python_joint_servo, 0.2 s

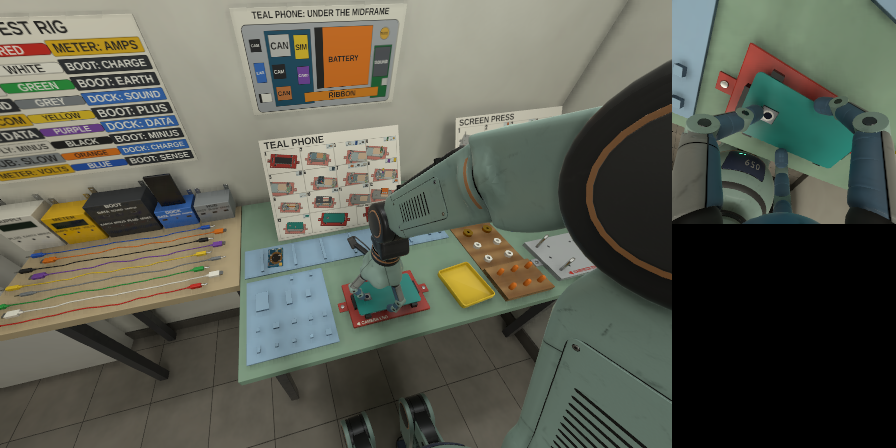R joints -3 4 128 1 37 92, 335 19 839, 0 2 -100, -1 -100 -2, 71, tips 0 -35 145, 42 21 146, -43 21 146. Torso joints 145. Base. Head -14 46. Camera 61 189 1397, 68 -17 -72, -25 -97 0
arm.servo_j([-0.045, 0.063, 2.228, 0.011, 0.652, 1.613])
arm.gripper.move(0.071)
arm.move_thumb(0.000, -0.035, 0.145)
arm.move_index(0.042, 0.021, 0.146)
arm.move_middle(-0.043, 0.021, 0.146)
torso.move(0.145)
base.move(0.000, 0.000, 0.000)
head.move(-0.248, 0.798)

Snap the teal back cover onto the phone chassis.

arm.servo_j([-0.041, 0.098, 2.237, 0.038, 0.612, 1.588])
arm.gripper.move(0.056)
arm.move_thumb(0.000, -0.038, 0.146)
arm.move_index(0.027, 0.016, 0.145)
arm.move_middle(-0.027, 0.016, 0.145)
